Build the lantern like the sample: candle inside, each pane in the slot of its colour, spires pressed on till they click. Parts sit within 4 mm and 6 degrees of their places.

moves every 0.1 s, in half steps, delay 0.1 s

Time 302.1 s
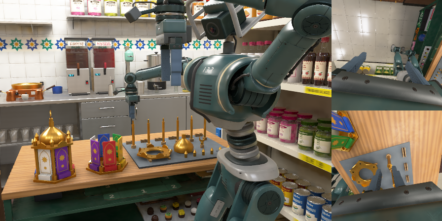C510 R460587656500600500470500596030e533516648 L503514416499600499485501599110e573479396

R501502507500498500500
hold
hold
R499510497
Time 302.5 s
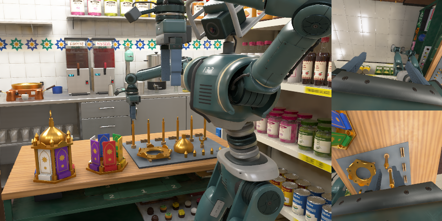C510 R460587657500600500470500595030e533516648 L503514416499600499485501599110e573479396

R499522497
R501530498
R500530500
R500526500
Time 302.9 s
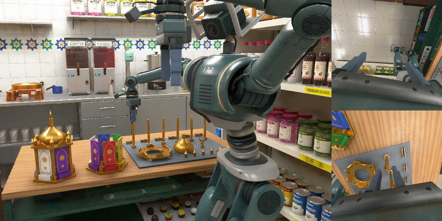C510 R460592657500600500470500595030e532517648 L503514416499600499485501599110e573479396

R500520500
hold
hold
R500500500500500500470
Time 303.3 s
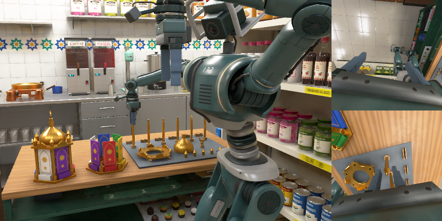C510 R460595657500600500470500595030e531519648 L503514416499600499485501599110e573479396

hold
hold
hold
hold
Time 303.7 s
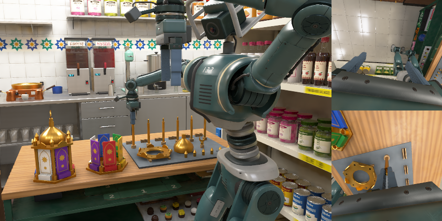C510 R460596657500600500470500595007e531519648 L503514416499600499485501599110e573479396

hold
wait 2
R500472500
R498444499
R491434501
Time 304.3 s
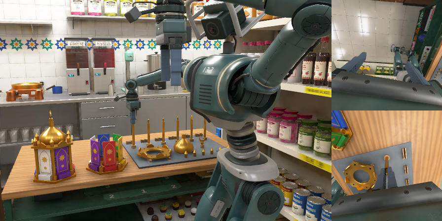C510 R460593657500600500470500595007e532518648 L503514416499600499485501599110e573479396

R478440500
R454460501
R432480503e430628481
R417496497e399622457
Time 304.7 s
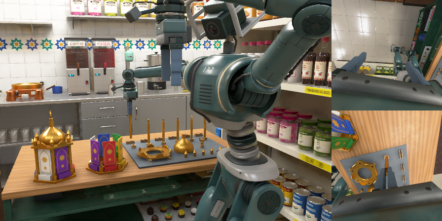C510 R454581657500600500469500595007e529524648 L503514416499600499485501599110e573479396

R405498485
R399500472
R400502460
R408506444
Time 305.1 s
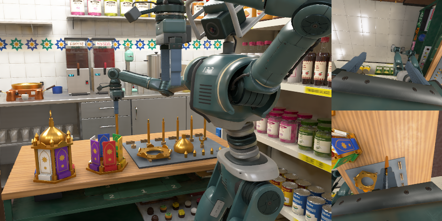C510 R435580655500600499470501595007e505542636 L503514416499600499485501599110e573479396

R420508427
R438510413
R458510401
R477510396
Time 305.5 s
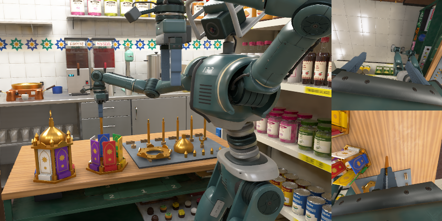C510 R417582639500600500470500595007e489542623 L503514416499600499485501599110e573479396

R492510396500500500500
R505510403
R511510414
R510510437
